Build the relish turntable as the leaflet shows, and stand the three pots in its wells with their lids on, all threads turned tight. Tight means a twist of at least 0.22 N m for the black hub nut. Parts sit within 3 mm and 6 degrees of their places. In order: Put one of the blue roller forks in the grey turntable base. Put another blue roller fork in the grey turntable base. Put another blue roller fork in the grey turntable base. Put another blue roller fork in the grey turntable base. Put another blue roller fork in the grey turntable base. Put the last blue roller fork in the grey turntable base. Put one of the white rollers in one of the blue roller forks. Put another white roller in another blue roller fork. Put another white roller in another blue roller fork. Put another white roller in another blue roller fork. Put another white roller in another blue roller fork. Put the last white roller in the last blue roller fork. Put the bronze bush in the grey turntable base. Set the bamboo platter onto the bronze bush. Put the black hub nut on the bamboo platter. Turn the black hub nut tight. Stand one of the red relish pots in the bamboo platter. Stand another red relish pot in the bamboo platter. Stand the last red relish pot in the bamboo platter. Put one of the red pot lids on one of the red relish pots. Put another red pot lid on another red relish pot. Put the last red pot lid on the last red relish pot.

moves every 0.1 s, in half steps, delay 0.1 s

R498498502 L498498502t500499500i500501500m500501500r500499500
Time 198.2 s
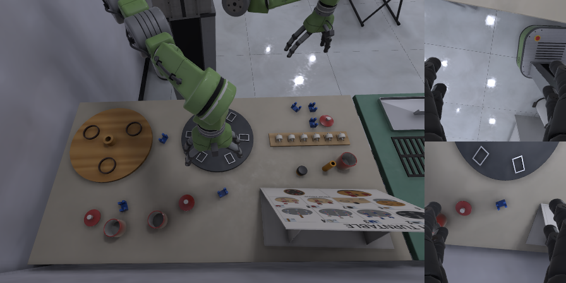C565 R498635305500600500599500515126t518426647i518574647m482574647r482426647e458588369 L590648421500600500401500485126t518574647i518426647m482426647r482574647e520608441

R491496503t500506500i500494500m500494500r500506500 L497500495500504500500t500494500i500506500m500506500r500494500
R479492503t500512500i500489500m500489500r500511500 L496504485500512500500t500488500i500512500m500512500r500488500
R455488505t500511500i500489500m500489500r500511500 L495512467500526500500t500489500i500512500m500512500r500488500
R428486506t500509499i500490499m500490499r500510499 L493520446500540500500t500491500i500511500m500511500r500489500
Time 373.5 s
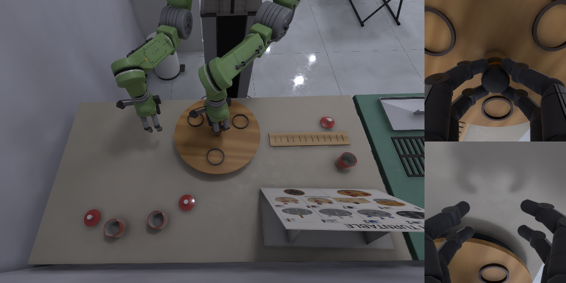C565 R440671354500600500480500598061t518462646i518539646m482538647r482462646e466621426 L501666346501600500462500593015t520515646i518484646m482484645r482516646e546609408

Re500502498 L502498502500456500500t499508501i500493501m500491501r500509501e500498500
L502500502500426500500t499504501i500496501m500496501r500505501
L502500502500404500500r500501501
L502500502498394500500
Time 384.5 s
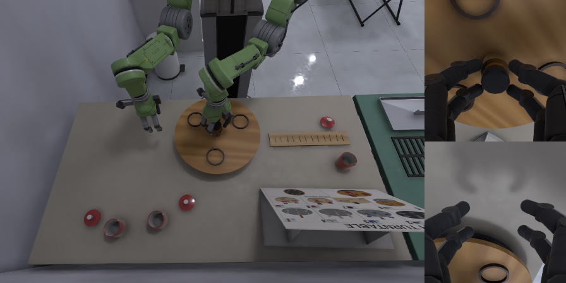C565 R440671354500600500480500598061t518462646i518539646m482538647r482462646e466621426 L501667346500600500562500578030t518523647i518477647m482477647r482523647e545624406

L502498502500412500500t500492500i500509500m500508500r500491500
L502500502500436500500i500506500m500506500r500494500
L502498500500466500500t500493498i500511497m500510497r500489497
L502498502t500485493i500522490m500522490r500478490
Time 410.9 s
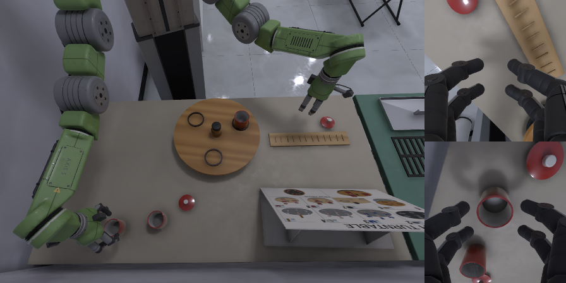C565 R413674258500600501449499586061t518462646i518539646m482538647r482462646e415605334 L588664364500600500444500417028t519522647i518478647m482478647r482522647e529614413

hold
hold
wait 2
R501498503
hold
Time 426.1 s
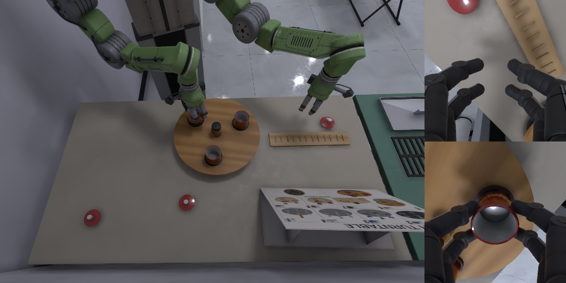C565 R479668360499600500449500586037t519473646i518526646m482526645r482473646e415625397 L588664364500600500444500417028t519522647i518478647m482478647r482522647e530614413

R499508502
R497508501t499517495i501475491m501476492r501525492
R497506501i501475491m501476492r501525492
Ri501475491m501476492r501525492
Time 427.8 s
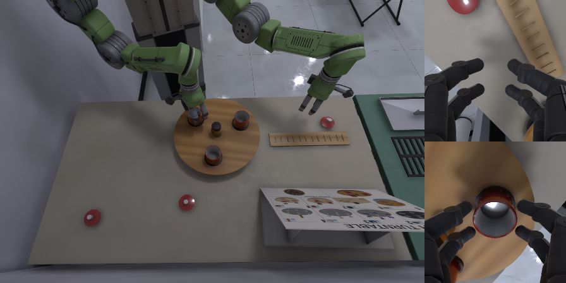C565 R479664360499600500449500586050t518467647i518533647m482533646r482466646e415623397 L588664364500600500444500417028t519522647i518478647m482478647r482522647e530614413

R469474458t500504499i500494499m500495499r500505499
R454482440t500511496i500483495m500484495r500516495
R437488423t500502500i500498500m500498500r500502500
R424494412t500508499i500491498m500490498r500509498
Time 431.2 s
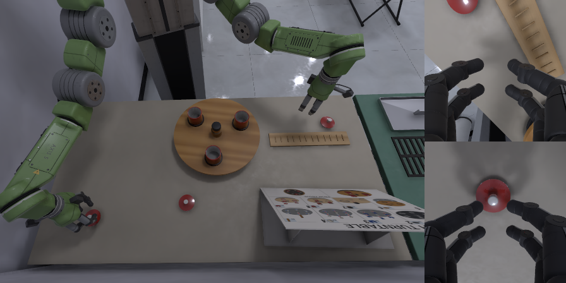C565 R391678269500600500449500586028t518478647i518522647m482522646r482479646e406611345 L588664364500600500444500417028t519522647i518478647m482478647r482522647e529614413

R508538501
R504532501
R501524503
R499518504t500503500i500497500m500498500r500502500
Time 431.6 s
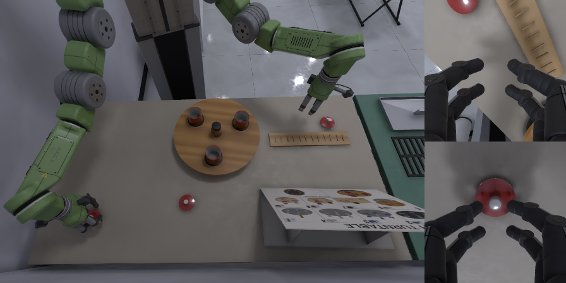C565 R392685269500600500449500586028t518478647i518522647m482522646r482479646e406612344 L588664364500600500444500417028t519522647i518478647m482478647r482522647e529614413

R499510504t500509500i500492500m500492500r500507500
R499504502t500502500i500497500m500497500r500502500
Rt500505498i500493498m500493498r500507498
Rt500503500i500498500m500498500r500501500
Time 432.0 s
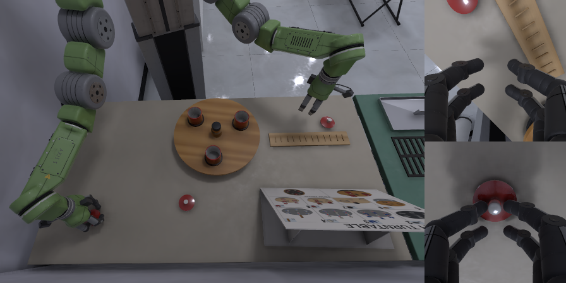C565 R392688269500600500449500586018t518483647i518517647m482517646r482483646e406612344 L588664364500600500444500417028t519522647i518478647m482478647r482522647e529614413

Rt500505500i500496500m500496500r500503500
Rt500498501i500502501m500498501r500502501
Rm500496501r500503501
Rr500504501
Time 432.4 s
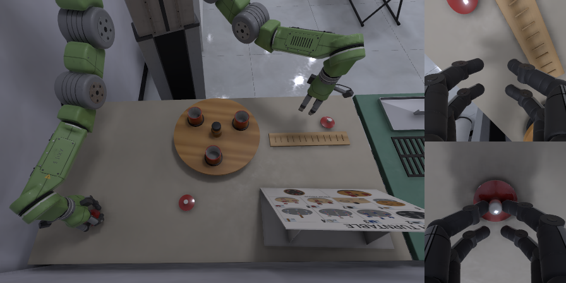C565 R392687269500600500449500586015t518485647i518516647m482514646r482486646e406612344 L588664364500600500444500417028t519522647i518478647m482478647r482522647e529614413

R499500504t500507498i500492498m500495498r500505498
Rt500513495i500485494m500488494r500511494
Rt500517493i500479491m500483491r500516491
Rt500515494m500487493
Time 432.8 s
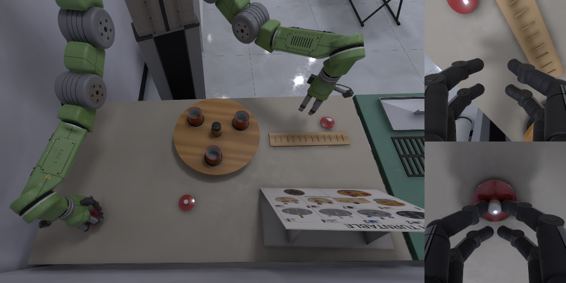C565 R392688269500600500449500586011t518487646i518514646m482506644r482493643e406613344 L588664364500600500444500417028t519522647i518478647m482478647r482522647e529614413

Rr500511495
hold
R500494504
R500484504
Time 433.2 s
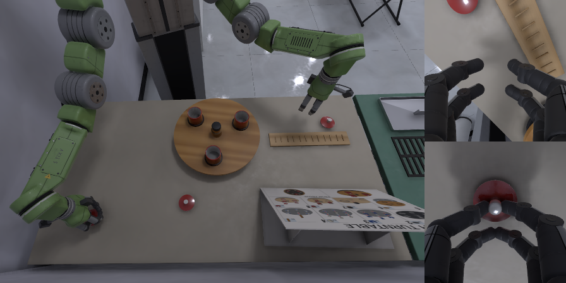C565 R392687270500600500449500586010t518487646i518514646m482505643r482494643e406613345 L588664364500600500444500417028t519522647i518478647m482478647r482522647e529614413

R505472504
R516462508
R538458519
R562454530
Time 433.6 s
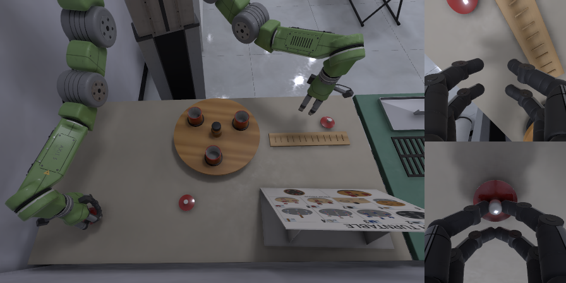C565 R396681271500600500449500586010t518487646i518514646m482505643r482494643e408613348 L588664364500600500444500417028t519522647i518478647m482478647r482522647e529614413

R584452542
R604452552
R616456556
R619460558
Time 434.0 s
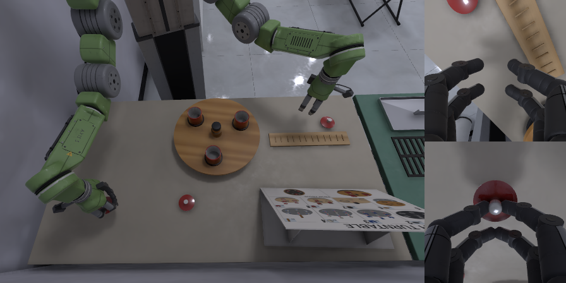C565 R416671281500600499449501586010t518488646i518514646m482505643r482494643e416616358 L588664364500600500444500417028t519522647i518478647m482478647r482522647e529614413

R619464558
R621468558
R619472558
R619476560
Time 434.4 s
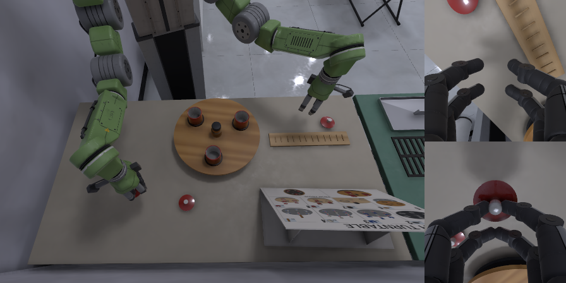C565 R440665292499600499449500586010t518488646i518514646m482505643r482494643e423617367 L588664364500600500444500417028t519522647i518478647m482478647r482522647e530614413

R619478560
R619478558
R619480558
R619484558
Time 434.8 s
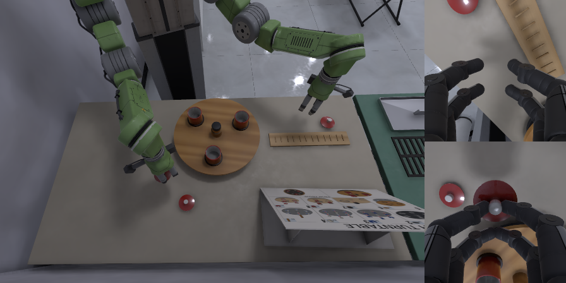C565 R465660304499600499449500586010t518488646i518514646m482505643r482494643e430616371 L588664364500600500444500417028t519522647i518478647m482478647r482522647e530614413

R619486558
R619486558
R610490554
R595492549
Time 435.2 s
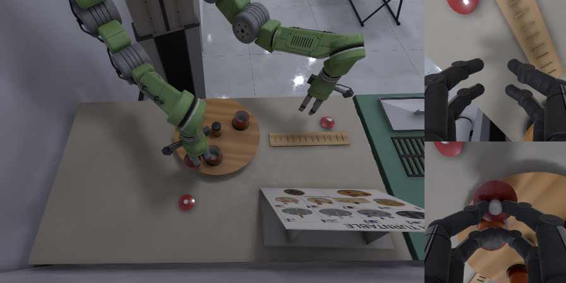C565 R489658316499600500449500586010t518488646i518514646m482505643r482494643e439615371 L588664364500600500444500417028t519522647i518478647m482478647r482522647e530614413

R573494538
R548496525
R525498514
hold
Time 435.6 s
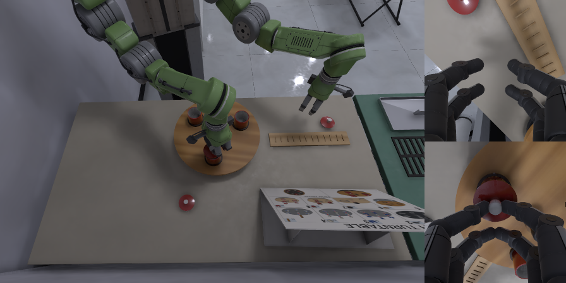C565 R501658321499600500449500586010t518488646i518514646m482505643r482494643e445614371 L588664364500600500444500417028t519522647i518478647m482478647r482522647e529614413

hold
hold
hold
hold
R496498500
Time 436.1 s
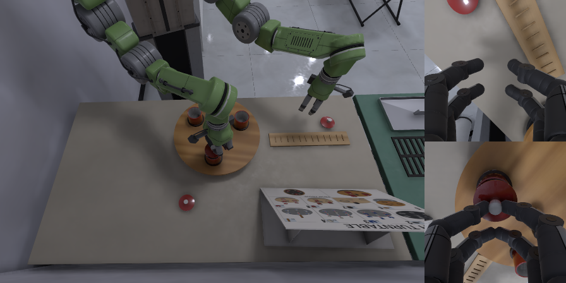C565 R501658321500600500449500586010t518488646i518514646m482505643r482494643e445614371 L588664364500600500444500417028t519522647i518478647m482478647r482522647e530614413

hold
hold
R497498501
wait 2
R498508499
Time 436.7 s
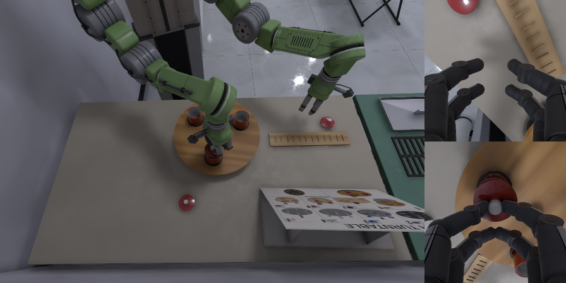C565 R501657321500600500449500586010t518488646i518514646m482505643r482494643e445614371 L588664364500600500444500417028t519522647i518478647m482478647r482522647e530614413

R499518497
R496516499
R496508500
R497506501
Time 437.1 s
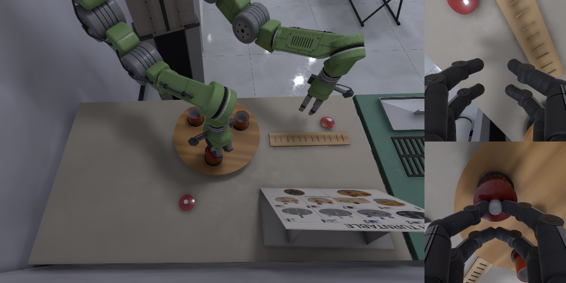C565 R501661321500600500449500586010t518488646i518514646m482505643r482494643e445616371 L588664364500600500444500417028t519522647i518478647m482478647r482522647e530614413

R497508501
R497506501
hold
hold
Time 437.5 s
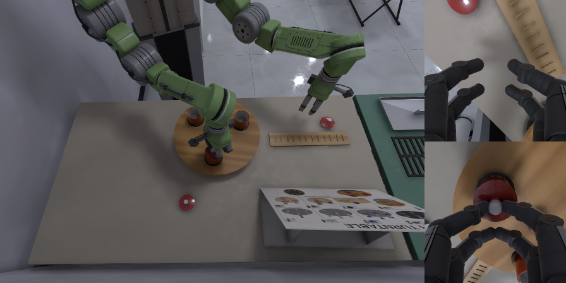C565 R501662321500600500449500586010t518488646i518514646m482505643r482494643e445616371 L588664364500600500444500417028t519522647i518478647m482478647r482522647e530614413

Rt500511496i500486495m500492497r500508497
R497496501t500504499i500495499m500497499r500503499
Rt500499500i500501500m500501500r500499500
Rt500499500
Rt500498499i500501499m500502499r500498499
R497496501t500501499i500499499m500499499r500501499
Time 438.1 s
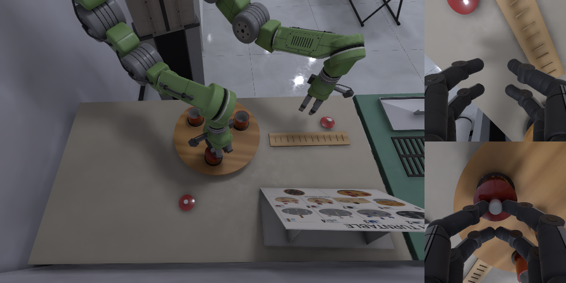C565 R501662321500600500449500586014t518486647i518516646m482507644r482492643e445616371 L588664364500600500444500417028t519522647i518478647m482478647r482522647e530614413

R497484501t500498500i500502500m500502500r500498500
R497472501t500493500i500507500m500510502r500491502
R492472493m500512503r500489503
R484482481m500511503r500490503
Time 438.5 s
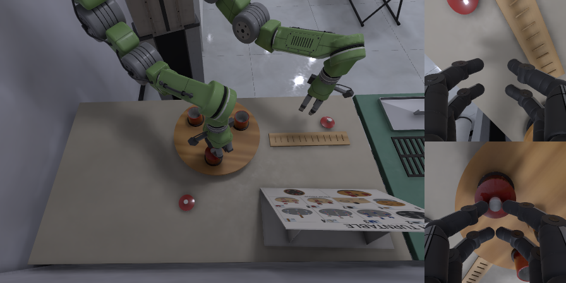C565 R501658320500600500449500586022t518481647i518519646m482512644r482487644e445614370 L588664364500600500444500417028t519522647i518478647m482478647r482522647e530614413

R472494462i500501501m500507502r500493502
R460506442m500504501
R448516423
R438524408
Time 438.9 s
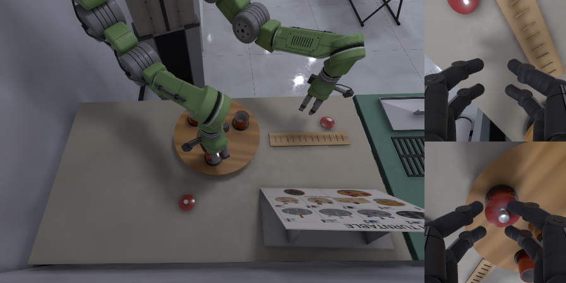C565 R495658311500600500449500586028t518478646i518522647m482521646r482479646e444613365 L588664364500600500444500417028t519522647i518478647m482478647r482522647e530614413

R433534404m500501500
R435540407m500501500
R442548416
R451554430
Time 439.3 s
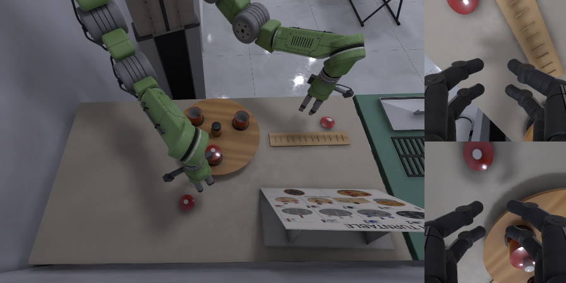C565 R482665291500600501449499586027t518478646i518522647m482522646r482479646e441613355 L588664364500600500444500417028t519522647i518478647m482478647r482522647e529614413

R466558453
R478556473
R489536489
R497512497
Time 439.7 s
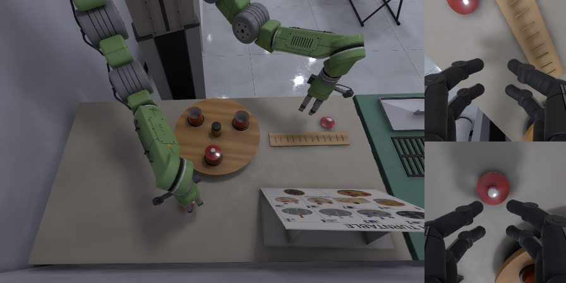C565 R476677282500600501449499586027t518478646i518522647m482522647r482479646e440613350 L588664364500600500444500417028t519522647i518478647m482478647r482522647e529614413

hold
R499498502500500500500
hold
hold
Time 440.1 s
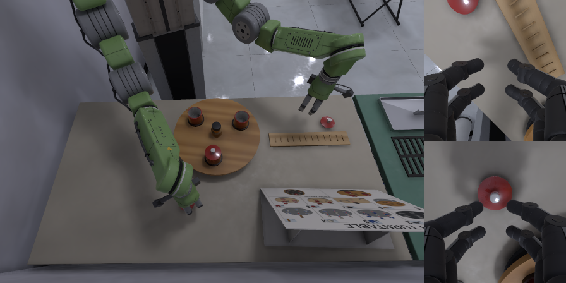C565 R476677282500600500449500586027t518478646i518522647m482522647r482479646e440613350 L588664364500600500444500417028t519522647i518478647m482478647r482522647e529614413

R499516504
R499532504
R497538503
R498532499
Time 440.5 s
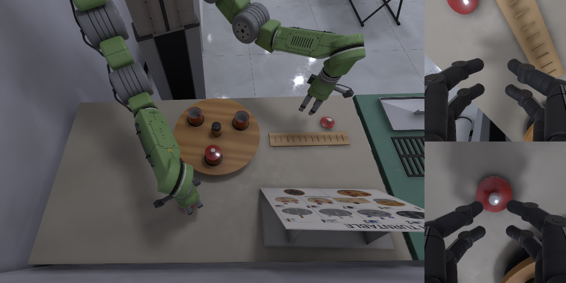C565 R476682282500600501449499586027t518478646i518522647m482522647r482479646e440614350 L588664364500600500444500417028t519522647i518478647m482478647r482522647e529614413

R497526501
R497520501t500502500i500496500m500497500r500502500
R499512504t500508500i500494500m500492500r500508500
R499504502t500510500m500490500r500510500
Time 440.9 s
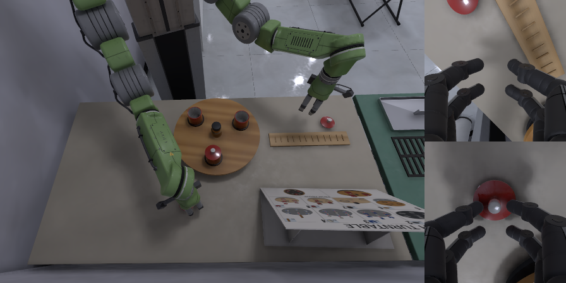C565 R476687282500600501449499586025t518479646i518520647m482521647r482480646e441615350 L588664364500600500444500417028t519522647i518478647m482478647r482522647e529614413

Rt500504500i500494500m500495500r500505500
Rt500499500i500494500m500495500r500505500
Rt500503499i500495498m500497499r500503499
R497500501t500509497i500489495m500490496r500510496
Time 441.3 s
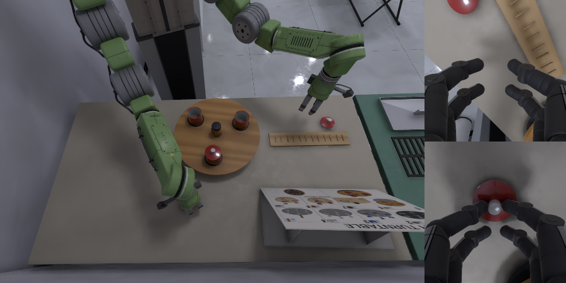C565 R476687282500600500449499586015t518484647i518515647m482513647r482487647e441615350 L588664364500600500444500417028t519522647i518478647m482478647r482522647e529614413

Rt500515494i500483492m500484492r500516492
Rt500515494i500482491m500484492r500516492
Ri500481492
hold
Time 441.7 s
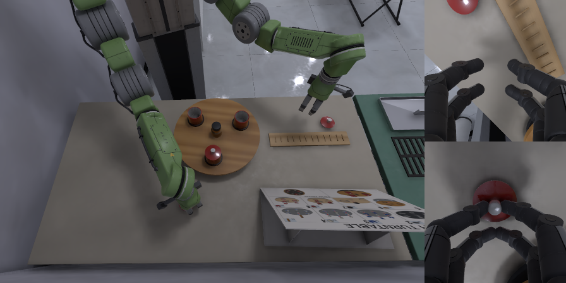C565 R476688282500600500449500586010t518487646i518513646m482506643r482495643e441615350 L588664364500600500444500417028t519522647i518478647m482478647r482522647e529614413

R497494501
R497480501i500482492
R499462502
R505444510
R511430521
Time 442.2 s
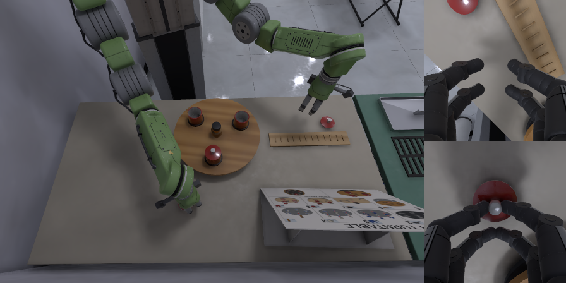C565 R476681282500600500449500586010t518487646i518513646m482506643r482495643e440614351 L588664364500600500444500417028t519522647i518478647m482478647r482522647e529614413

R525420541
R540416560
R552418577
R559420588
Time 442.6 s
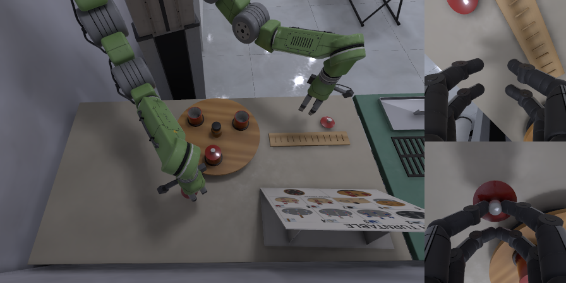C565 R484664293500600499449501586010t518487646i518513646m482506643r482495643e442613358 L588664364500600500444500417028t519522647i518478647m482478647r482522647e529614413

R563428594
R565438595
R565456595
R565470595
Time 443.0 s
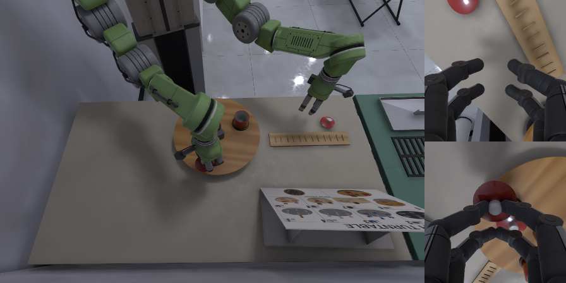C565 R497652312500600499449500586010t518487646i518513646m482506643r482495643e446611366 L588664364500600500444500417028t519522647i518478647m482478647r482522647e530614413

R562486596
R563496594
R561506593
R563510594e522502532 Le501502498
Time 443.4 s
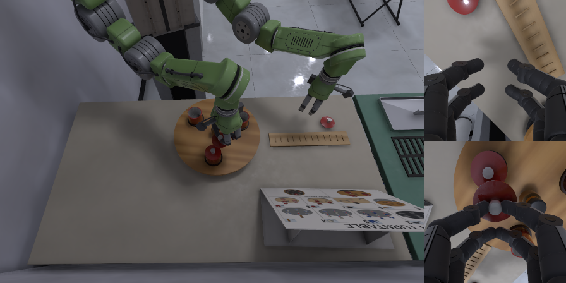C565 R511651332499600500449500586010t518487646i518513646m482506643r482495643e450611373 L588664364500600500444500417028t519522647i518478647m482478647r482522647e530614413

R560514595
R559518593
R553520582
R545518568
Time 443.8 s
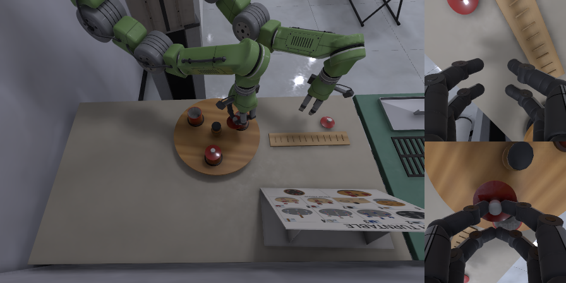C565 R523655350499600500449500586010t518487646i518513646m482506643r482495643e455613380 L588664364500600500444500417028t519522647i518478647m482478647r482522647e530614413

R531516548
R517512530
R505508515
hold
